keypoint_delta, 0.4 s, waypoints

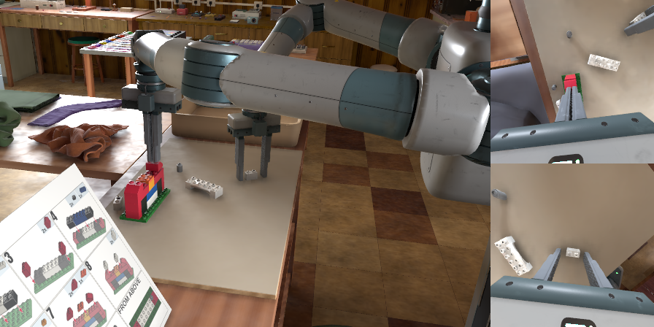R 36 550 1174, 0 100 0, 93 0 37, 58. L -204 465 1075, 0 100 -3, 98 0 -21, 3. Base. Camera 580, 1 41 91, 100 -3 0

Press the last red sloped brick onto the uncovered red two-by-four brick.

R501500500 L500530500505500498497501500 B500500500
